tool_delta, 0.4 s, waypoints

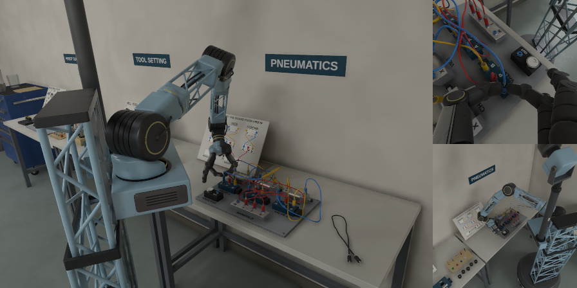R -9 719 1401, 7 75 -66, -100 1 -10, 5, tips 0 -16 159, 30 94 176, 0 12 161, -30 94 176. Camera 795, -2 37 93, 100 6 0

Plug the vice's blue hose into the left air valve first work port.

R495500500500500500495t500516490i500499500m500474483r500500500
